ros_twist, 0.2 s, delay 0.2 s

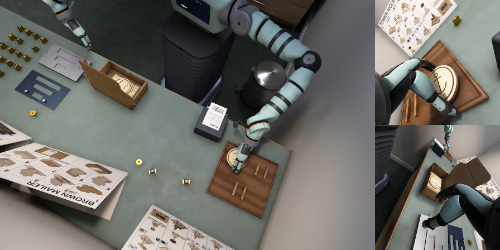R 517 -296 129, 0 0 -100, 22 98 0, 62, tips 12 2 105, 17 77 106, 3 76 105. L 505 542 21, 2 0 -100, -95 -32 -2, 81, tips 13 18 99, 17 -97 99, 4 -97 101. Base. Camera 860 437 1022, -32 -15 -93, -59 80 8

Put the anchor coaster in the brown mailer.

right_twist: {linear: {x: 0.000, y: 0.000, z: 0.000}, angular: {x: 0.00, y: 0.00, z: 0.00}}
right_gripper: {position: 0.062}
right_thumb: {thumb_x: 0.000, thumb_y: 0.000, thumb_z: 0.000}
right_index: {index_x: 0.000, index_y: 0.000, index_z: 0.000}
right_middle: {middle_x: 0.000, middle_y: 0.000, middle_z: 0.000}
left_twist: {linear: {x: 0.000, y: 0.000, z: 0.000}, angular: {x: 0.00, y: 0.00, z: 0.00}}
left_gripper: {position: 0.074}
left_thumb: {thumb_x: -0.001, thumb_y: -0.001, thumb_z: 0.001}
left_index: {index_x: 0.005, index_y: -0.011, index_z: -0.004}
left_middle: {middle_x: 0.000, middle_y: -0.001, middle_z: 0.004}
cmd_vel: {linear: {x: 0.000, y: 0.000}, angular: {z: 0.00}}
